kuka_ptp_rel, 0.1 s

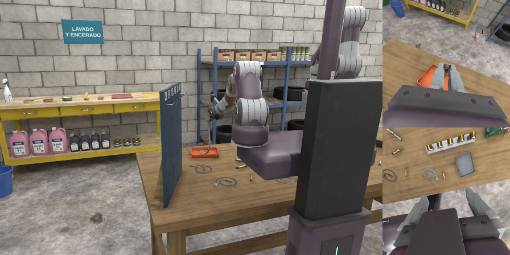R joints 21 3 -10 135 0 51 -21, 305 -281 368, 0 0 -100, 0 -100 0, 94. L joints -14 35 62 26 107 -26 90, 709 124 236, 77 24 -60, 28 -96 -2, 15. Torso joints 771. Base. Camera -737 614 608, 93 -24 -27, -25 -97 0

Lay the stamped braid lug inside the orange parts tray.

L: PTP_REL {A1 1.01, A2 4.16, A3 -1.55, A4 -2.08, A5 -0.83, A6 1.17, A7 0.49}
L: GRIP(0.0)
